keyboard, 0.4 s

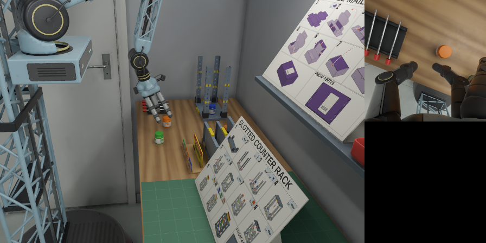R -120 629 1362, 23 96 17, 48 4 -88, 36, tips 0 -31 176, 30 125 157, 0 28 178, -30 125 157. Base. Camera 1509, 1 45 89, 100 -3 0

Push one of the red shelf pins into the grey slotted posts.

> a69 f9 w77 i3 e13 j1 x12 thumb 0 2 0 index 0 0 -1 middle 0 -3 0 ring 0 1 0
